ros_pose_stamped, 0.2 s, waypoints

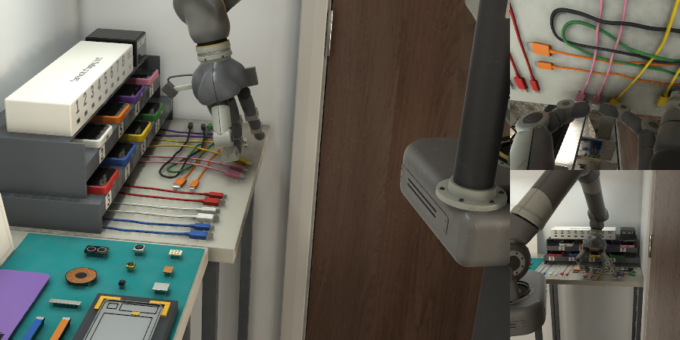R 366 401 877, -17 -20 -96, 95 -30 -11, 14, tips 0 -20 158, 30 125 156, 0 17 160, -30 119 162. Base. Camera -944 607 1415, 90 -17 -39, -17 -99 4
pose: {position: {x: 0.3663, y: 0.4009, z: 0.8769}, orientation: {x: 0.795, y: 0.592, z: -0.130, w: 0.029}}
gripper: {position: 0.0138}
thumb: {thumb_x: 0.0000, thumb_y: -0.0200, thumb_z: 0.1579}
index: {index_x: 0.0303, index_y: 0.1254, index_z: 0.1563}
middle: {middle_x: 0.0000, middle_y: 0.0170, middle_z: 0.1601}
ring: {ring_x: -0.0303, ring_y: 0.1188, ring_z: 0.1621}
base: {forward: 0.0000, left: 0.0000, turn_left: 0.000}

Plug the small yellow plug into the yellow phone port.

pose: {position: {x: 0.3501, y: 0.3981, z: 0.8758}, orientation: {x: 0.794, y: 0.592, z: -0.135, w: 0.025}}
gripper: {position: 0.0135}
thumb: {thumb_x: 0.0000, thumb_y: -0.0204, thumb_z: 0.1573}
index: {index_x: 0.0303, index_y: 0.1263, index_z: 0.1553}
middle: {middle_x: 0.0000, middle_y: 0.0167, middle_z: 0.1596}
ring: {ring_x: -0.0303, ring_y: 0.1243, ring_z: 0.1565}
